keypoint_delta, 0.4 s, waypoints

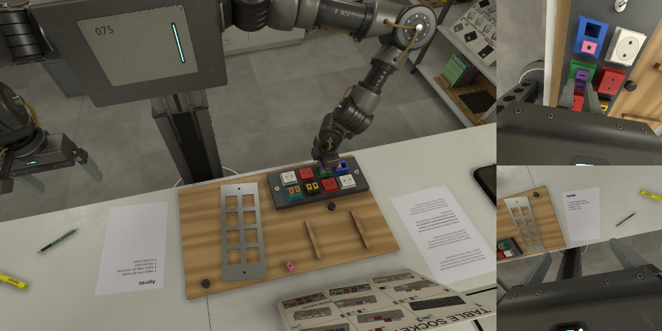R -402 506 302, 0 100 0, -98 0 -20, 110. L 219 862 548, 0 100 0, 20 0 -98, 19. Base. Camera 935, -4 84 55, 100 4 0

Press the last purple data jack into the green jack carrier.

R500500500 L500504500503500486497500515 B500500500
